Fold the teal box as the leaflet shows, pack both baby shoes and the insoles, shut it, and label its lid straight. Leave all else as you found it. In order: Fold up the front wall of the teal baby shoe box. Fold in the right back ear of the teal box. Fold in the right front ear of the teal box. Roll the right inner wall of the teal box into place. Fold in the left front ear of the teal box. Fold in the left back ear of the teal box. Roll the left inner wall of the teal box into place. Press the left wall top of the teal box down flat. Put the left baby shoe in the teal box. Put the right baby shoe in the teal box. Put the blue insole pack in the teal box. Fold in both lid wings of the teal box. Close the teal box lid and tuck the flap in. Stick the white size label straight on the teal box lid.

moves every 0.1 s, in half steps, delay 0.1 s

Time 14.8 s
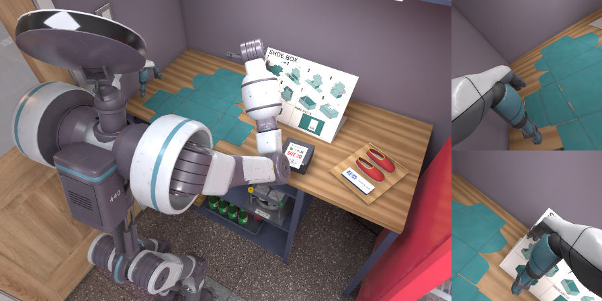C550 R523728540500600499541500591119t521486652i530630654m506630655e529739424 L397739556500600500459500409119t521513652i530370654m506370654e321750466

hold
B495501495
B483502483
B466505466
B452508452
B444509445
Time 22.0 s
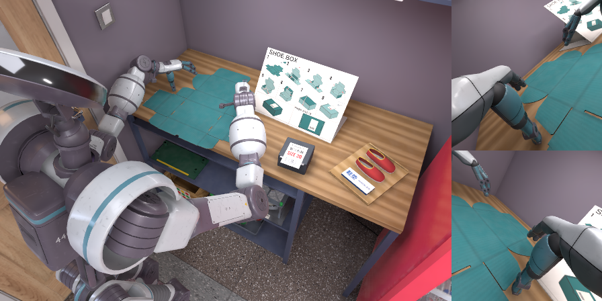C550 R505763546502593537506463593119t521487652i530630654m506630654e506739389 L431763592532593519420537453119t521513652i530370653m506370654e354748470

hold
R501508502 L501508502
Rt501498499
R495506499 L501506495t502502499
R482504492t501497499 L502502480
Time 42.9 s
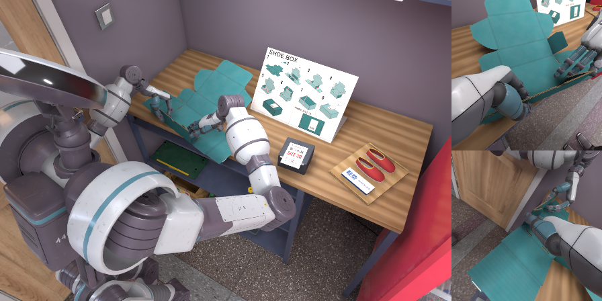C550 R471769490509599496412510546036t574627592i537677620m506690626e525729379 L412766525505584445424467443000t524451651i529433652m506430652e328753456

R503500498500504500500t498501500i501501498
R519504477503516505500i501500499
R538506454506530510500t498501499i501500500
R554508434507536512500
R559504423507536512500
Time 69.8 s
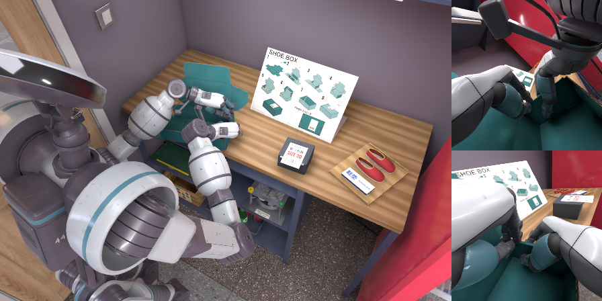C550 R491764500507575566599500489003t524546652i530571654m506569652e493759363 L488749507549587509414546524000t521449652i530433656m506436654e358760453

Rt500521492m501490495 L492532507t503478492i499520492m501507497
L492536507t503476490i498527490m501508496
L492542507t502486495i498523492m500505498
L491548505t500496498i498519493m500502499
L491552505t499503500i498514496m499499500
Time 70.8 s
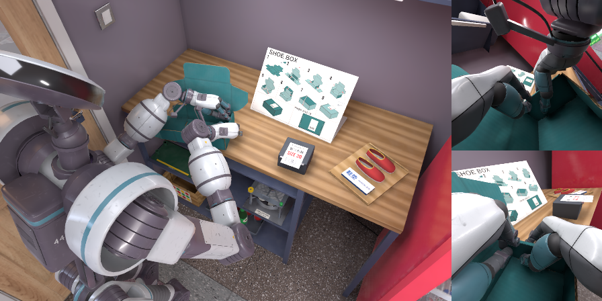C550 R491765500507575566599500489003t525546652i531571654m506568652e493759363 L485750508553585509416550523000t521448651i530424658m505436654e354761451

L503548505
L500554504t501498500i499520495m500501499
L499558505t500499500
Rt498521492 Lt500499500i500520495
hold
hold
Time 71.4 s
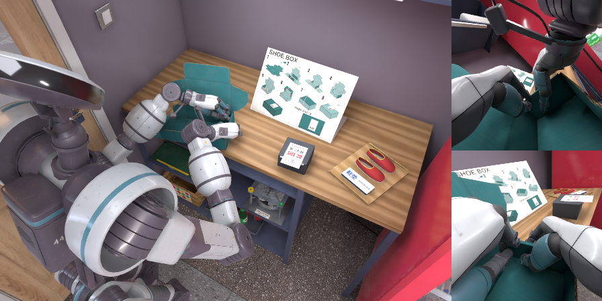C550 R491765500507575566599500489003t525546652i530571654m506568652e493759363 L484751508554584508417551523000t522446652i529420659m506436654e353761450

hold
hold
hold
hold
hold
hold
hold
hold
hold
hold
hold
Rt497521492m501489494
hold
hold
hold
hold
hold
hold
hold
hold
hold
hold
hold
hold
hold
hold
hold
hold
hold
hold
hold
hold
hold
hold
Rt496520492i499485494
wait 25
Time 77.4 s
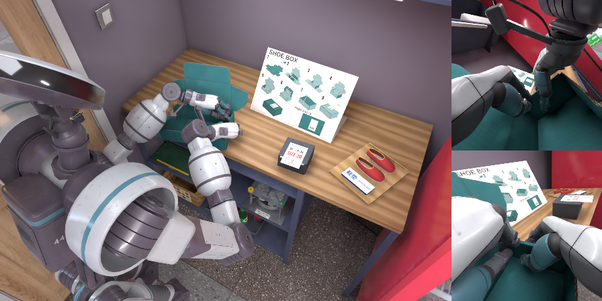C550 R491765500507575566599500489003t525546652i530571654m507568652e493759363 L484751508554584508417551523000t522446652i530420659m506436654e353761450

hold
hold
hold
hold
hold
hold
L505556504
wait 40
Ri499486495
hold
hold
hold
hold
hold
R500518504
R500522504
R501526506
R501530506
R501530506t500524490i499483493m499495499
R501530506
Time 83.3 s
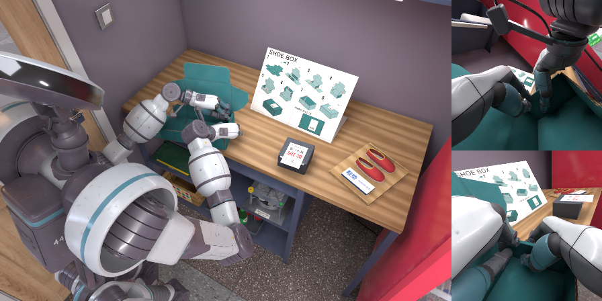C550 R491765500507574566599500489003t525546652i530571654m507568651e492759363 L484751508554584509417551523000t522446652i530420659m506436654e353761450

hold
hold
hold
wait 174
R503532510 L506558506
R504538511 L506562506e503502498
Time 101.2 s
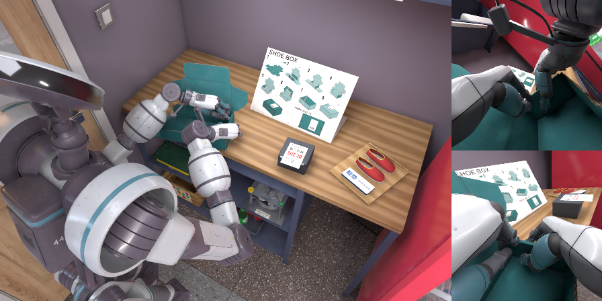C550 R491765500507574567599500489003t526547652i531571654m506569653e492760363 L484751508554584509417551523000t522446652i530419659m506436654e353761450

R505544513 L506564506
R504548514 L508566505
R504542514 L508566505
Re501500502
hold
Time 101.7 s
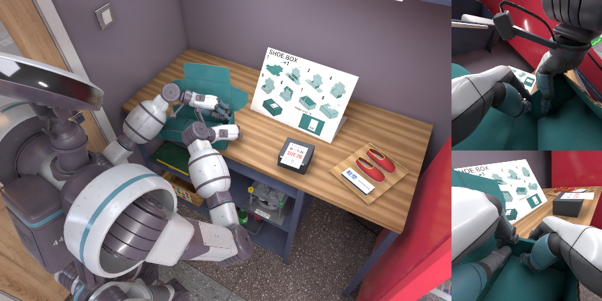C550 R491767500507574567599500489003t528547652i531571654m506569653e492760362 L484751508554583509417552523000t522446652i530418659m506436654e354762449

hold
hold
hold
hold
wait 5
Li500526494
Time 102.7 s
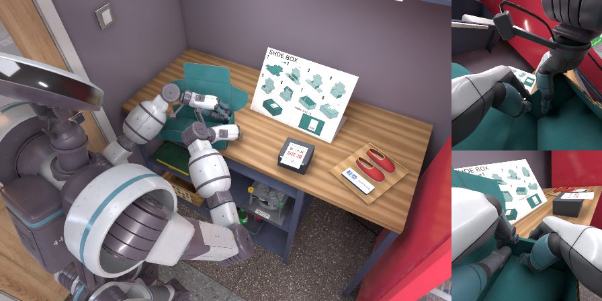C550 R491767500508574567599500489003t528547652i531571654m506569653e492760363 L484751508555583509418552523000t522446652i530418659m506436654e354762449

hold
hold
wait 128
L508566505504502523500
L508568505506502529500
L506572506506502534500
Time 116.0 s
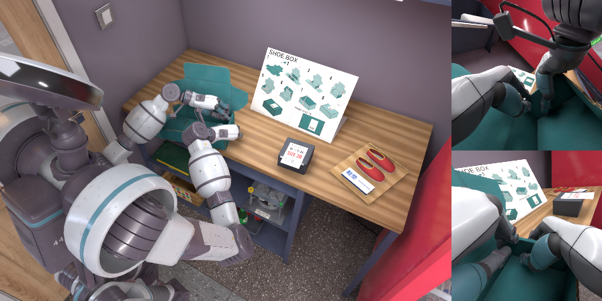C550 R491767500508574567599500489003t528547652i531571654m506569653e492760363 L484751508553584509417550523000t522446652i529417659m506436654e354762449

L506574506506502534500
L504576507506502529500
hold
hold
hold
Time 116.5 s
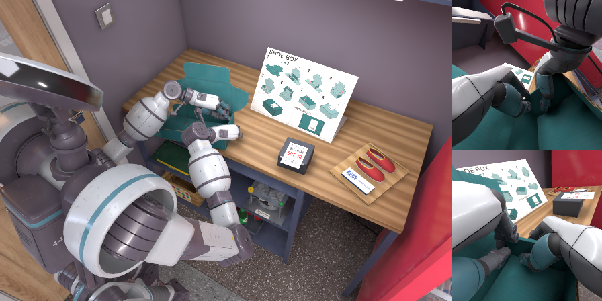C550 R491767500507574567599500489003t528547652i531571654m506569653e492760363 L483751508548587511414544524001t522446652i529414659m506436654e354760453

hold
L512580505505502527500
L515582505506502534500
L515586505507502535500
R506510510498500501500 L507510512498500501500i500530494
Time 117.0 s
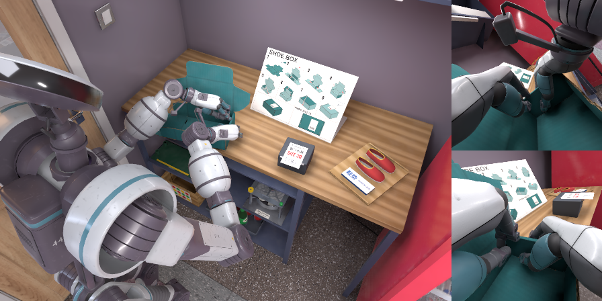C550 R491767500508574567599500489002t528548651i531572654m506569653e493760363 L484751507544589511412541524002t522446652i529411659m506436654e355759454

L504510514497500499500t499500500i501527496m500501500
R506510510 Lt499503501i501520496m500498501
Lt499505501i501498500m500496501
L501504497t500505501i500498499
L499506494502500503500t500502501i500502499m500501500
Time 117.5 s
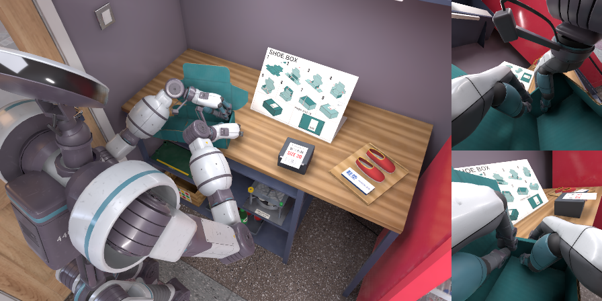C550 R492767502508574567599500489003t527546652i530571654m506569653e493760363 L485751510546588510413542524000t521450653i530432656m506434655e355760455

R498508501t498523491 L495478499498496504500t501500500i500505499m500501500
R498504504500500500500t498516495i499488496m500496499 L488440503494490506500t501494498i500508498m500503499
R498502504t498515495i499489496 L474424506489476509500t501495498i500504498m500500499e506488515
L459448505482462513500t500497500i500501499
Rm501495498 L446474504475452512500t500503501i500493501m500495501
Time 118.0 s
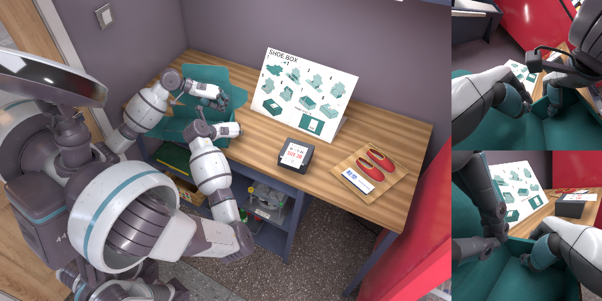C550 R492766503508574567599499489004t526546652i530571654m505569654e492759364 L481738510540591511409539512000t521450653i530436655m506435654e356757458

L438486504474450511500t500502501i500496501m500498501
L427500501472450507500t500505500i500495500m500495501
L415512497469450502500t500501500i500499499m500501500e472530440
L407520492468450498500t500503500i500498499m500497500e468536426
L405520489470452497500t501500500i499500500m500500499e469534423
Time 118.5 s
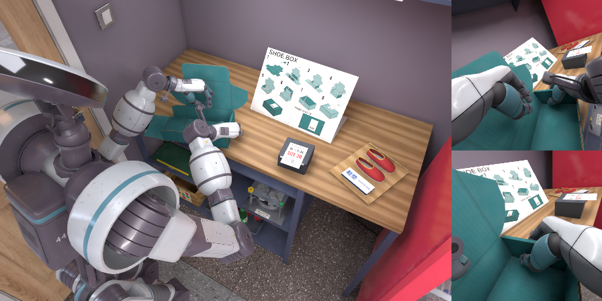C550 R492766503508574567599499489004t526546652i530571654m506569654e492759364 L463735511532595503412531463002t521453653i530430655m506431655e352761451

R495506496500508500500 L404520491470452497500t501504500i500497500m500496500
R490504492500518500500 L404518491468452498500t501500500i500499500m500499500
R489508493498518501500t499517494m500495497 L403520492468452498500t500504500i500497500m500496500
Rt500519493i499487495m500493497 L403520492468452498500t500501500i500499500m500499500
R497504499t501522491i499485494m500492496 L403520492468452498500t500504500i500496500m500496500e492518435
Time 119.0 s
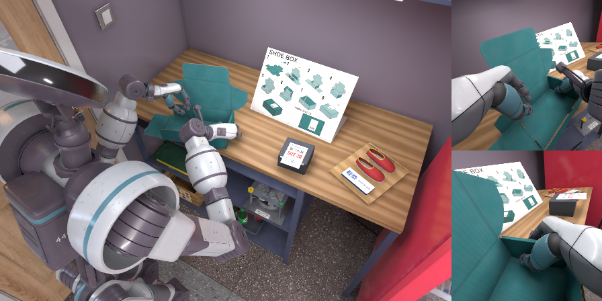C550 R491767502514574566598499480004t526546652i530571654m506570654e488761366 L439738509536593493438518424008t522456653i530428655m506428654e344767434

Rt501524490i500484493 L403518490468452498500t500501500i500499500m500499500
Rm501492496 L403518490468452498500t500504500i500497500m500497500e485510451
Rt501522492i500485494 L404518491468452498500t500506500i500494500m500494500e451500468
Rt500510497i499493498m500496499 L429516493477466500500t500509500i500491500m500491500e453496483
Rt499500500i499500500m499500500 L466508497489484502500t500511500i500489500m500489500e474496495
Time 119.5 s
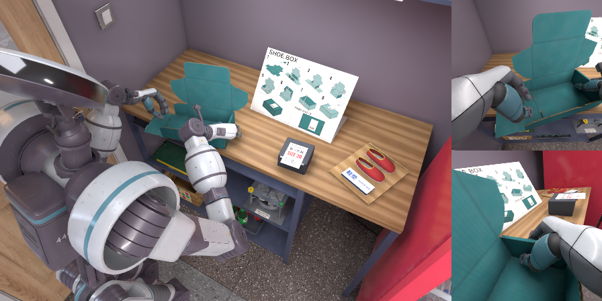C550 R491767501514574565598499480003t526546652i530571654m506569653e488761367 L415741507544588485475496403019t521462653i530422654m506422654e339771420

Rt500499500i499501500m500501500 L495506499t500511500i500489500m500489500
Lt500511500i500490500m500490500
Rt500500499i500501500m500501500 Li500493500m500493500
Rt500499500i500502500m500502500
Rt499494500i500506500m500508500
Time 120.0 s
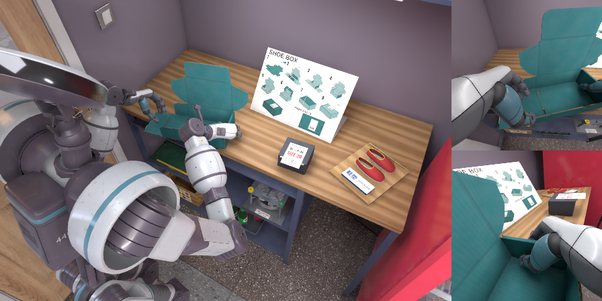C550 R491767501514574565598500480008t526544652i529573654m505571654e488761367 L413742507544588485478494403049t521477653i530407654m506407654e336770420

Rt497488500i500510500m500511500
Rt497486500i501512500m500513500
Rt497487501i501512500m500512501
Rt498489501i501511500m500512501
hold
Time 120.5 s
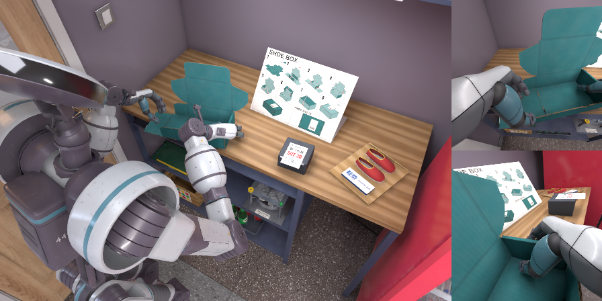C550 R491767501514574565598500480039t523528653i530587654m505587654e487761367 L413742507544588484478494403050t521477653i530407654m506407654e336770420

Ri500504500
hold
hold
hold
R501474495498496501500e518492503
R501434490493488504500e533482509
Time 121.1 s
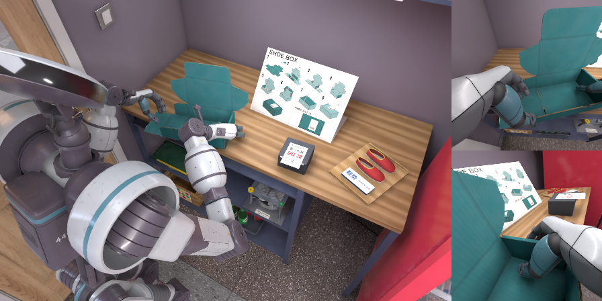C550 R491767501514574565598500480050t522523654i530593654m505593655e487761366 L413742507544588484478494403050t521477653i530407654m506407654e336770420

R501400486487484505500e536474525
R498394485479486508500t500501500i500499500m501499500e526470545
R497414488473474497500e545462541
R497432495471452482500t500502500e573450522
R500462496472434468500t500501500m500499500e597444492
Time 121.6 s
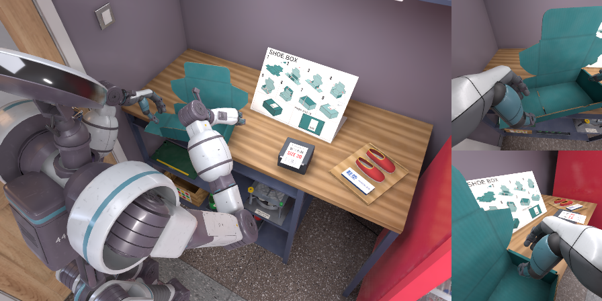C550 R490745498503584555600499497049t522523654i530592654m506593655e496754373 L413742507544588484478494403050t521477653i530407654m506407654e336770420

R501478497475424461500t500501500e606442470
R499494498478418459500t500502500e607440458
R497498499483416459500t500506499i500497500m500498500
R498502501486416460500t499502500i500498500e599430451
R498502501487414461500t500503500
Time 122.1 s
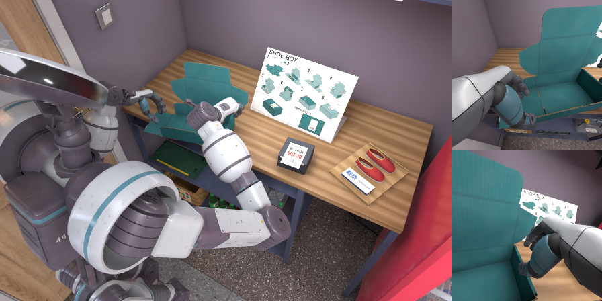C550 R489741497503593537574473561043t522527653i530591654m506591655e520740367 L413742506544588484478494403050t521477653i530407654m506407654e336770420

R499502503488414463500t500508498i500495499m500497499
R499504503489412465500t500501500i500499500m500498500e583408460
R499504503492412467500t500501500i500499500m500499500
R502506503494410471500t500496501i500502501
R502510503495414475500t500498500
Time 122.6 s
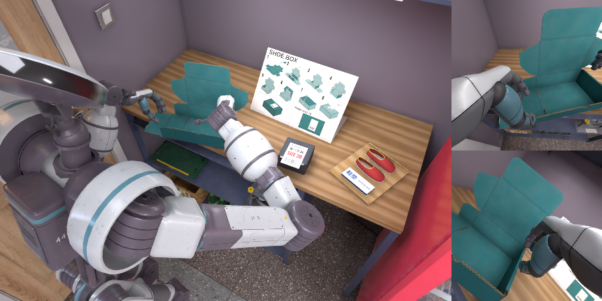C550 R489742497509594532503468595038t522530653i530588654m506589654e541718358 L413742507544588485478494403050t521477653i530407654m506407654e336770420

R506506506495420480500t500505499i500497499m500498499
R505504504497428483500t500501500i500498500m500498500
R506504506496434486500t500502500i500497500m500499500
R506504506496440486500t500508499i500494500m500497500
R506504506497442488500t500499500i500499500m500499500
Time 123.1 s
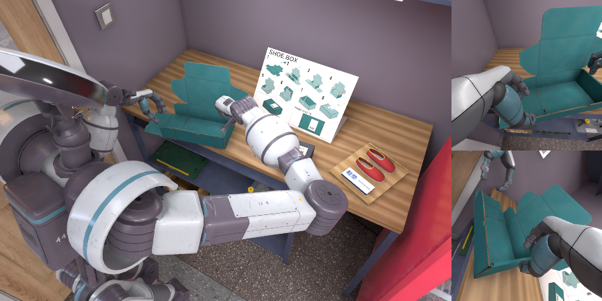C550 R490743498506594533440477577035t522531653i530586655m506587654e553694359 L413742507544588484478494403050t521477653i530407654m506407654e336770419

R504506507497442488500t500501500i500499500
R504506507496442486500t500495501i500502500
R502504508496444486500e479524543
R502504503498462492500e482530529
Rt500499500m500499500
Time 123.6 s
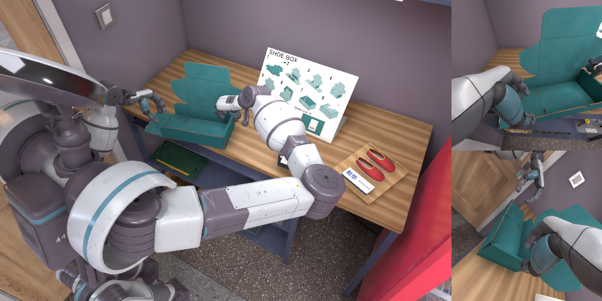C550 R490744499501594533409487539034t522531653i530585654m506586654e552688368 L413742507544588484478494403050t521477653i530407654m506407654e336770420

hold
hold
hold
hold
hold
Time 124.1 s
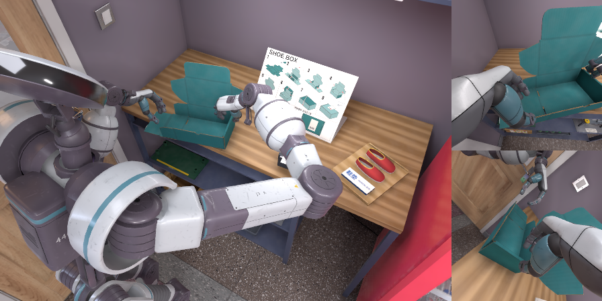C550 R490744499500595533408487537034t521531653i530585654m506585654e551691369 L413742506544588484478494403050t521477653i530407654m506407654e336770420

hold
hold
R500532500500496500500t500501500 L503516498500498500500
R501564502500494500500t500505499i500497500m500499500 L504532495
R501586502499494498500t500501500i500499500 L506544494500498500500
R502576503t500503500i500497500m500496500 L507538496500498500500
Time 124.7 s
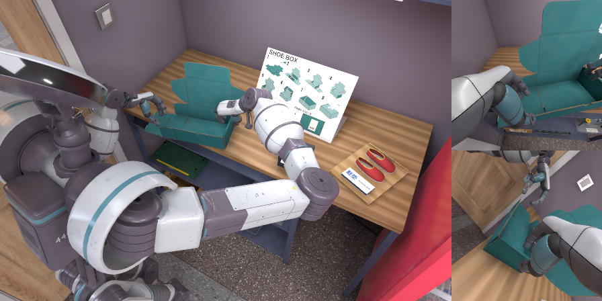C550 R490752499499595532407487534031t522533653i530584654m506585654e550694370 L413746506544588485479493402050t521477653i530407654m506407654e336771417

R501568502500498500500t500503500i500496500m500496500e485528502 L506538494500496500500
R500564500t500503500m500496500e487526501 L505540492e480498466
R500542500t500503500i500496500m500496500 L506540494e477498469
R498532497t500503500i500496500m500496500 L505542497500498500500e484500472
R500520500i500496500m500496500 L507542500
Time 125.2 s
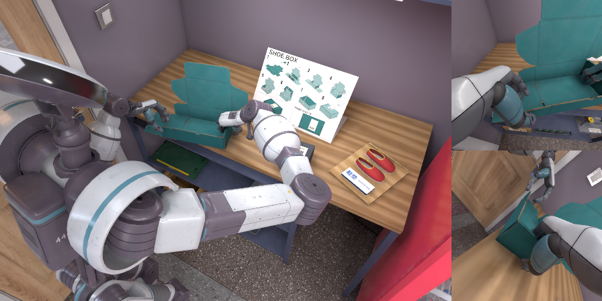C550 R490767499499595532406487533022t522536653i530579654m506579654e546702370 L415756505544589485481493402050t521477653i530407654m506407654e333771409

R503518501t500503500i500496500m500496500 L510538501
R502520499t500503500i500496500m500496500 L506524503
R503526501t500503500 L504510502500498500500
R503528501499500498500t500503500
Rt500505499i500496499
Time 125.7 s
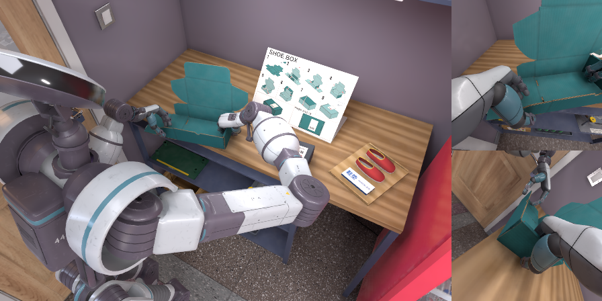C550 R490768500498594533406486533014t521540653i530575654m506573654e545703370 L416762505545588486482493402050t521477653i530407654m506407654e333771404

Rt502514496i500491497m500496498
Rt503523492i500484495m500493497
Rt503525491i500483494m500493497
Rt503525491i500482494m500494498 L507500517
L521500539
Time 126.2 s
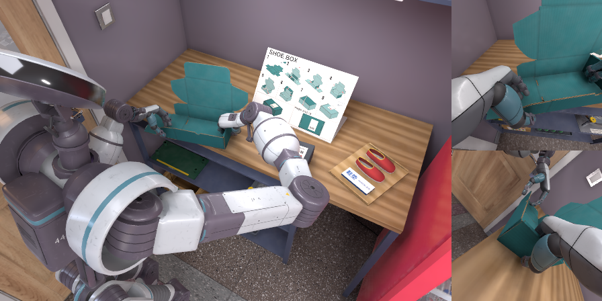C550 R490768499497594533407485533009t521543652i529574654m506570653e545704370 L416762505545588486482493402050t521477653i530407654m506407654e333772404

Rt503524491i500483494m500494498 L535500551
L549500548
L559500530e525498546
L566500514t502498500e503494545
L567502500e508496533
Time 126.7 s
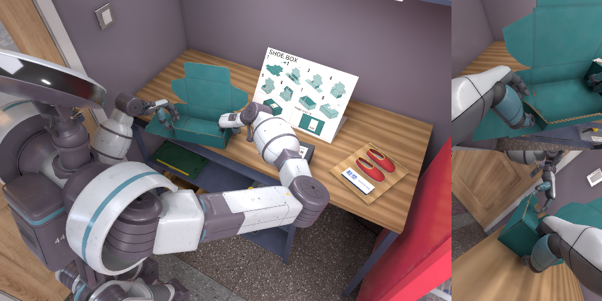C550 R490769499498594533407486533005t521544652i529569653m506570653e546704370 L428762513544588486482493402051t519478653i530407654m506407654e339771417

L567502491
L567500484t503499500
L567500479t504500500e517500513
L554502482e494494522
L528502493e487494517
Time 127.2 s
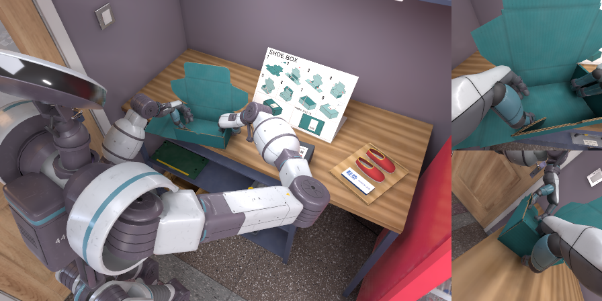C550 R490769499498594533406486533005t521544652i529569653m506570653e546704370 L443762509544589486482493402048t522476653i530407654m506407654e344771420

L488502512t501502500
L450502534t500502500
L423502550500502500500t499502500
L411500554502506499500
L409500551503508498500t498501500
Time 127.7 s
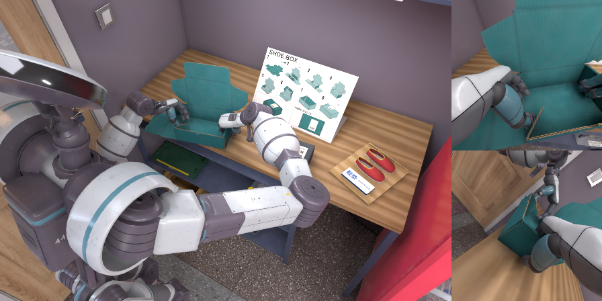C550 R490769499498594533406486533005t521544652i529569653m506570653e546704370 L434762515544588486481494402050t523477653i530407654m506407654e337769424

L408498549505512497500t498500500
L415498552508514498500
L424500561510518497500
L455502570511520496500
L498504580512524497500
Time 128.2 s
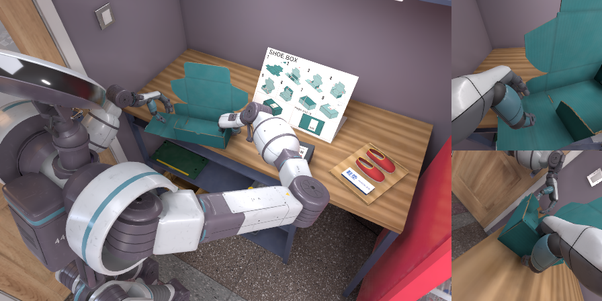C550 R490769499498594533406486533005t521544652i529569653m506570653e545704370 L413761528545588486469501405050t521478653i530407654m506407654e318763428

L545506561511520498500
L578504522
L576504490
L544500488
L512502497
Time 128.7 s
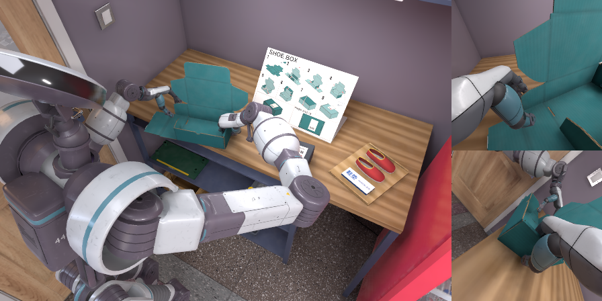C550 R490769499498594533406486533005t521544652i529569653m506570653e546704370 L425762536544588486459506409050t521478653i530407654m506407654e322760439

hold
hold
hold
hold
L505504504
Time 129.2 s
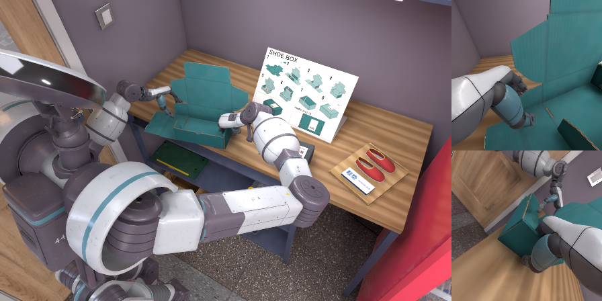C550 R490769499498594533406486533005t521544652i529569653m506570653e546704370 L425761535545588486459507409050t521478653i530407654m506407654e323761438

L506506506
hold
hold
hold
L500502484
L499504466e493510469
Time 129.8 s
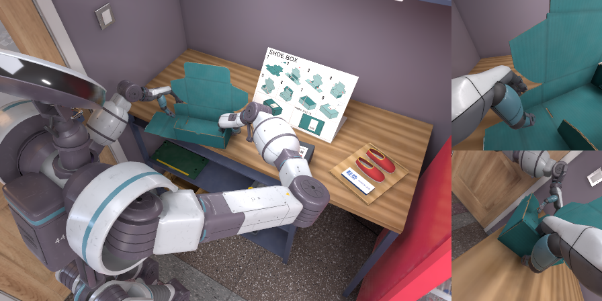C550 R490769499498594533406486533005t521544652i529569653m506570653e546704370 L426762536545588486459507409050t521478653i530407654m506407654e323761439

L498504453e491512461
L500502453e490510464
L513502455e498510469
L527504456e510512473
L538504459503500498500i500503500
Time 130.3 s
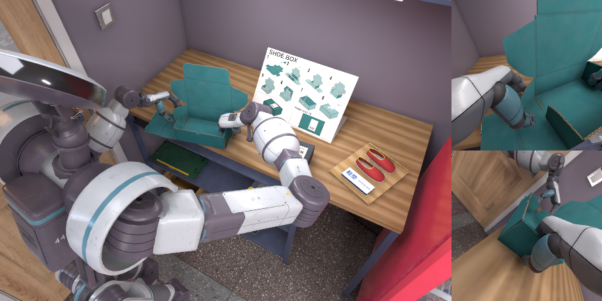C550 R490769499498594533406486533005t521544652i529569653m506570653e546704370 L426762525545588487459507409051t521477653i530405655m506407654e321763430

L545506462507498496500
L551506468510494494500i501504500
L552504474514492492500
L556504481517490493500i501501500
L557504490518490492500t501500500
